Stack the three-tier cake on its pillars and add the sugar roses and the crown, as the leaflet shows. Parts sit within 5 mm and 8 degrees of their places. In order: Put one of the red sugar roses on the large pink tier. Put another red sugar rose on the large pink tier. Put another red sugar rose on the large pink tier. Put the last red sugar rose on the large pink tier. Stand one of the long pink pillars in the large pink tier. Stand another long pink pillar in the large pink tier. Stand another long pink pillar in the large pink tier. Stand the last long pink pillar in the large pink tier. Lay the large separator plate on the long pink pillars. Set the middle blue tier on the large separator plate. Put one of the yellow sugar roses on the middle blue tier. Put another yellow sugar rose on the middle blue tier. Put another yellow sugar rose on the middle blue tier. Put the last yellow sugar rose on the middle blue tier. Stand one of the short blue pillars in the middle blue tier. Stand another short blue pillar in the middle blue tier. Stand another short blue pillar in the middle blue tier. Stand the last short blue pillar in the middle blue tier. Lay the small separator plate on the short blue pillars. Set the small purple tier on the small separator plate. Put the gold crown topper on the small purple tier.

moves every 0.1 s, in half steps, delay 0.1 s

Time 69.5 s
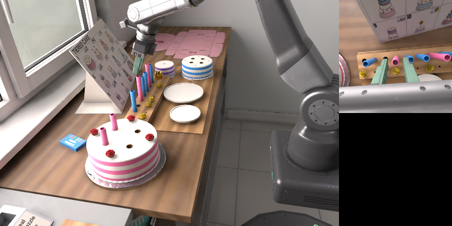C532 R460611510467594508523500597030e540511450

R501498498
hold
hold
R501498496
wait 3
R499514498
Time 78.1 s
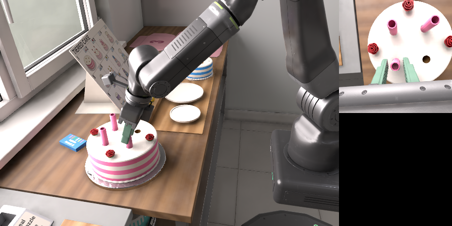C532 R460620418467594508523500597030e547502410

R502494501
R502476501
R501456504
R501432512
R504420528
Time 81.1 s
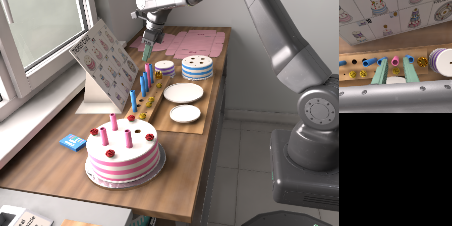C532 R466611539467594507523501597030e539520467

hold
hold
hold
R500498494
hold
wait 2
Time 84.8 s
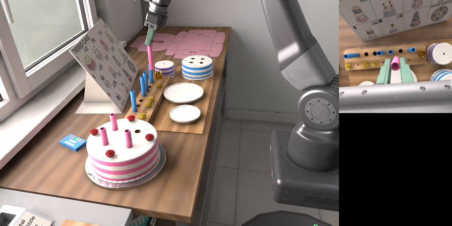C532 R473589529467594508523500597017e551506453

R521458405
R517466399
R512474397
R508482396
R503488393
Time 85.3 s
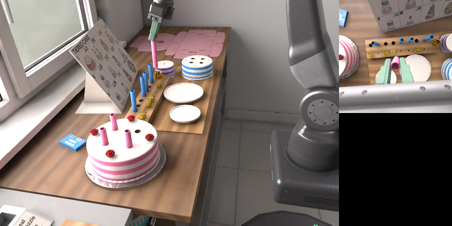C532 R477580506467594508523499597017e561498439

R501492394
R497496393
R493500394
R491504394
R487506396
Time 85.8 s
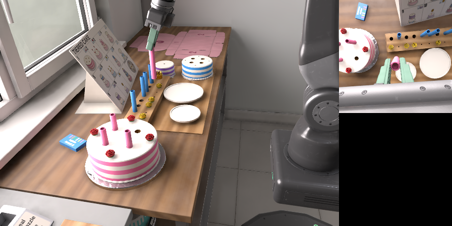C532 R476579474467594509523499597017e572493425

R483510397
R479514398
R476518401
R471524404
R466538418
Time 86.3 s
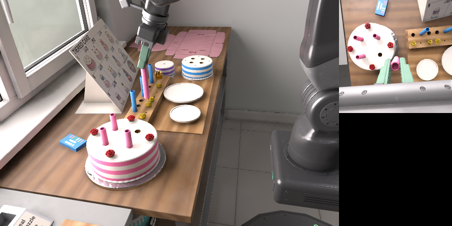C532 R471582450467594509523499597017e573493420

R467548435
R477552463
R490546486
R498526499
hold
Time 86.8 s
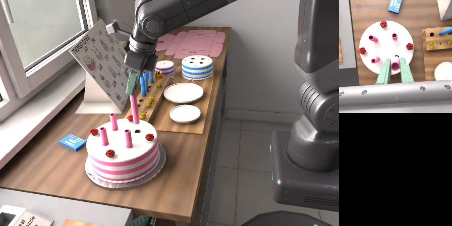C532 R464595435467594508523500597017e563495417

hold
hold
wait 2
R503500503
hold
hold
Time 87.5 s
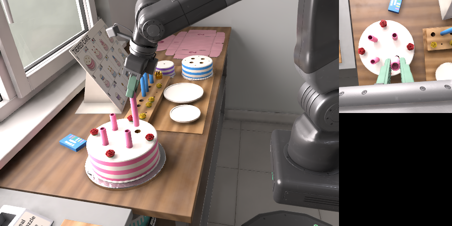C532 R464595436467594508523500597017e563495417

hold
R500510500
R500524500
R500528500
R502526501
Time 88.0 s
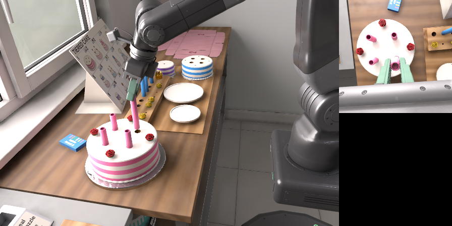C532 R464599436467594508523500597017e561496417

R502530501
R502538499
R502550499
R502558499
R502558501
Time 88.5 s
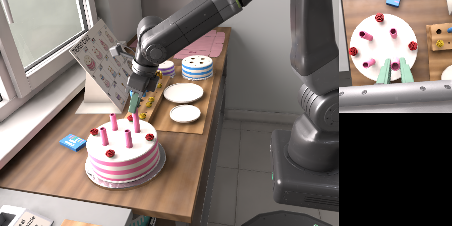C532 R464611436467594508523500597017e554498417

R502550499
R502534499
R502518499
R502506501
hold
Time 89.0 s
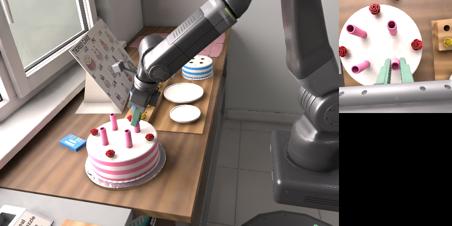C532 R464620436467594508523500597017e549501417

hold
hold
hold
R502500499500500500513
hold
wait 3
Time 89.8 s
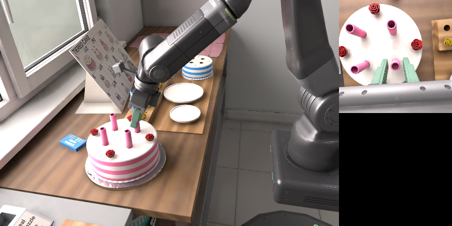C532 R464620436467594508523500597030e549501417

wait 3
R502492499
R502482499
R502468499
R502456501
R502460501
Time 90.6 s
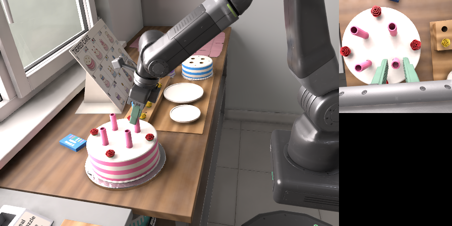C532 R464614436467594508523500597030e553499417

R502478499
hold
hold
hold
R504480505500500500540
R507462517500500500540
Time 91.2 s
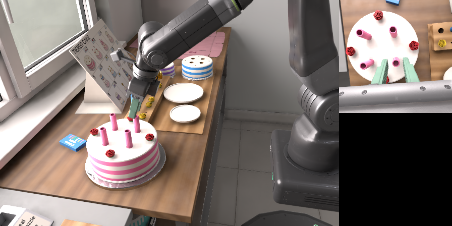C532 R464611435467594508523500597030e554498417

R516460548499500498540
R524472576499500496540
R529484596498500494540
R531494603498502494540
R532500605498502494500
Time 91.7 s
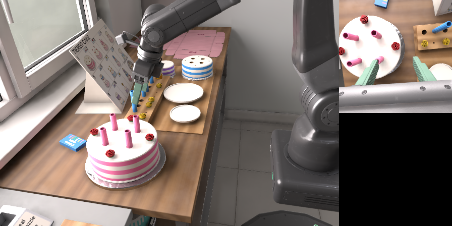C532 R469603453470595507523500597082e559497424

R532504605498500494500
R534506605500500492500
R534506605500500492500
R531508603500500494500
R531510603500500492500
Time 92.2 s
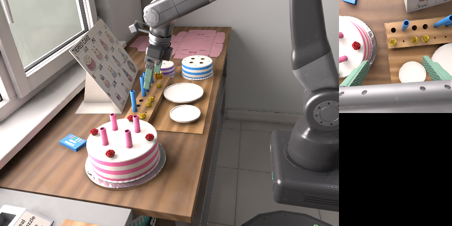C532 R478605482476597505523500597110e556499435

R533508603500500492500
R533508603498500492500
R533510603498500492500
R531510603500502492500
R531510603500502492500
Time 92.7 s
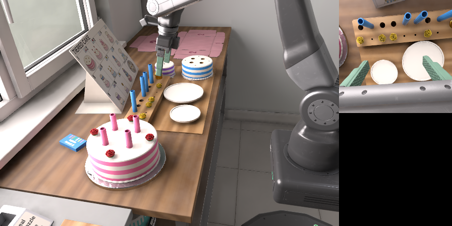C532 R486608510483598503523501597110e551505450

R533510603500500492500
R533512603500500494500
R533512601500500494500
R533512601500500492500
R531514601500500492500
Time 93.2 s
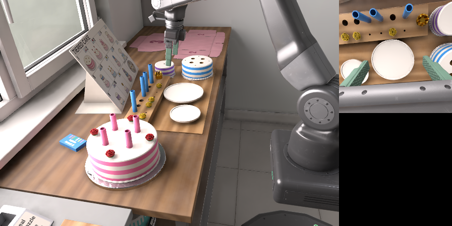C532 R495611538490599502523500597110e546516468

R531516601498500494500
R533516601498500494500
R533518601500500494500
R530522599500500494500
R528530592501500496500
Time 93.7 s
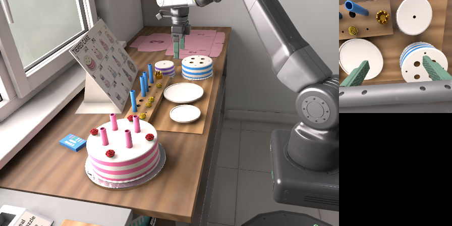C532 R503616566496600500523501597110e544534488

R525538580501500496500
R519542551
R508542523501500498500
R504524505
hold
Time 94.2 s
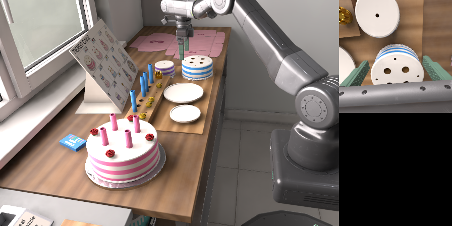C532 R508627582500600500523500597110e542548498

R501498498
hold
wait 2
R501496496
hold
R501498496
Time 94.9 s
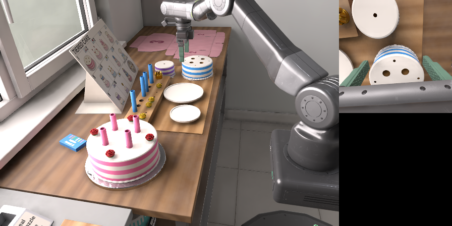C532 R507627582500600500523500597110e542547498

hold
hold
hold
R501516496
R501538496
R499556496
